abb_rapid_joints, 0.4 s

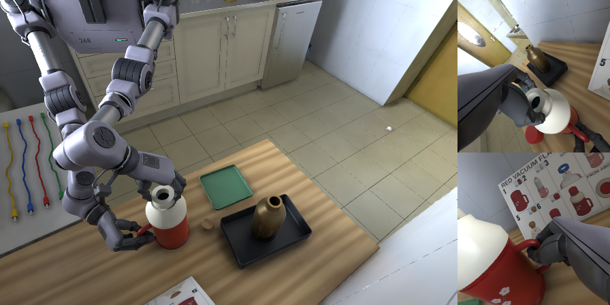R joints 49 -18 35 51 -36 4, 712 116 88, 3 91 -42, 100 -4 -1, 0, tips 15 46 123, 21 53 126, 5 43 124, -12 43 56, -28 41 51. L joints 71 -18 25 -43 -106 100, 677 176 230, -1 0 -100, 2 -100 0, 49, tips 14 -14 125, 23 -78 125, 5 -79 125, -12 -42 56, -28 -40 51. Torso joints 381. Base. Camera 1031 241 776, -65 18 -74, 19 98 7
T_ROB_R: MoveAbsJ [48.7,-17.8,34.6,51.1,-35.9,4.3], vmax, fine, tool0;
T_ROB_R: g_MoveTo 0.0;
T_ROB_R: Set_thumb [15.5,46.2,123.1];
T_ROB_R: Set_index [20.9,52.9,126.3];
T_ROB_R: Set_middle [5.0,43.4,123.6];
T_ROB_R: Set_ring [-11.8,42.8,55.6];
T_ROB_R: Set_little [-27.9,40.9,51.1];
T_ROB_L: MoveAbsJ [70.7,-18.4,24.7,-42.5,-106.0,100.5], vmax, fine, tool0;
T_ROB_L: g_MoveTo 49.2;
T_ROB_L: Set_thumb [14.4,-14.2,124.5];
T_ROB_L: Set_index [23.3,-77.9,125.3];
T_ROB_L: Set_middle [5.0,-78.9,125.3];
T_ROB_L: Set_ring [-11.7,-42.4,55.9];
T_ROB_L: Set_little [-27.7,-40.1,50.5];
Set_torso [380.9];
Set_base [0.0,0.0,0.0];

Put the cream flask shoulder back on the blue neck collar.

T_ROB_R: MoveAbsJ [48.6,-17.8,34.9,50.9,-36.0,4.4], vmax, fine, tool0;
T_ROB_R: Set_thumb [18.4,70.2,111.1];
T_ROB_R: Set_index [18.9,33.0,117.3];
T_ROB_R: Set_middle [5.0,33.9,116.8];
T_ROB_R: Set_ring [-11.6,42.5,55.9];
T_ROB_R: Set_little [-27.9,40.8,51.2];
T_ROB_L: MoveAbsJ [62.0,-19.2,41.4,-47.1,-102.9,83.1], vmax, fine, tool0;
T_ROB_L: g_MoveTo 34.6;
T_ROB_L: Set_thumb [18.4,-43.2,118.5];
T_ROB_L: Set_index [22.4,-62.6,122.5];
T_ROB_L: Set_middle [5.0,-63.3,121.4];
T_ROB_L: Set_ring [-11.7,-42.9,55.8];
T_ROB_L: Set_little [-27.4,-39.7,51.3];
